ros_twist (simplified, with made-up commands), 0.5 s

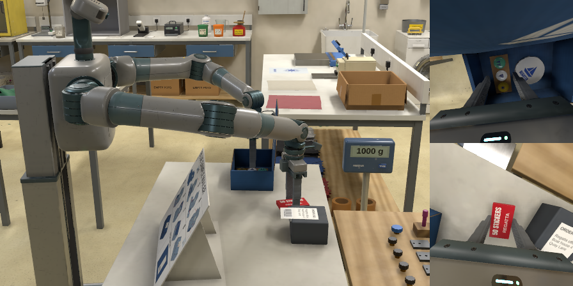R 745 -204 839, 0 0 -100, 11 -99 0, 58. L 660 171 850, 0 0 -100, -16 -99 0, 65. Base. Camera 379 -1802 1617, 6 94 -33, 100 -7 -2

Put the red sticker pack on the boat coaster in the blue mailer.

right_twist: {linear: {x: -0.135, y: 0.109, z: 0.140}, angular: {x: 0.00, y: 0.00, z: -0.12}}
right_gripper: {position: 0.054}
left_twist: {linear: {x: -0.020, y: 0.113, z: 0.144}, angular: {x: 0.00, y: 0.00, z: 0.00}}
left_gripper: {position: 0.065}
cmd_vel: {linear: {x: 0.000, y: 0.000}, angular: {z: 0.000}}
